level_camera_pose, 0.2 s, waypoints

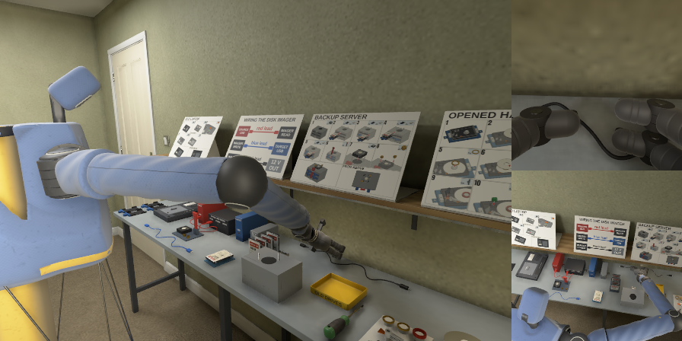R 307 579 1194, 57 61 54, 67 3 -74, 29, tips 0 -26 158, 15 25 160, -15 25 160. Base. Camera 621, 0 18 98, 100 3 0
R577645548557561554567503426029t500500500i500500500m500500500 B500500500

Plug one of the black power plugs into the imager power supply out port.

R578650550557563554567503426030
